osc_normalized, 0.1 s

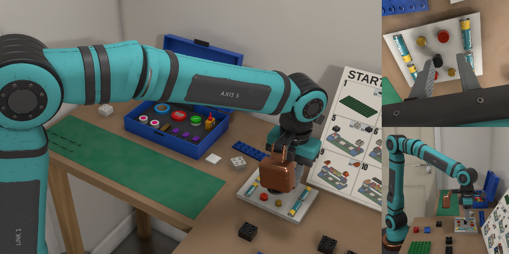R 592 -367 843, 0 0 -100, 1 -100 0, 34. Camera -196 -624 1582, 67 45 -59, 56 -83 0

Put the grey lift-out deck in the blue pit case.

[-0.006, 0.010, 0.001, 0.000, 0.000, 0.000, 0.32]
